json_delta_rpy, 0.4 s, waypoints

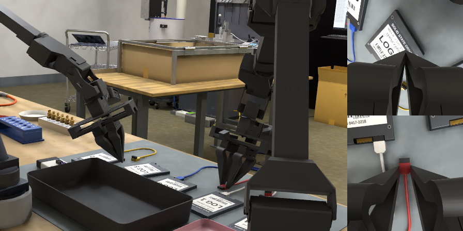R 375 -218 865, -36 8 -93, 22 98 0, 13. L 298 3 886, 25 -39 -89, -39 80 -46, 0. Camera -444 -658 1206, 80 57 -22, 59 -81 5

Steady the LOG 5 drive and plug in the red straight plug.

{"right": {"position": {"x": -5.5, "y": 3.7, "z": 51.8}, "rotation": {"roll": -0.1, "pitch": -0.4, "yaw": -1.2}, "grip": 0.12}, "left": {"position": {"x": 0.6, "y": 0.5, "z": -0.5}, "rotation": {"roll": 0.0, "pitch": -0.1, "yaw": 0.0}}}
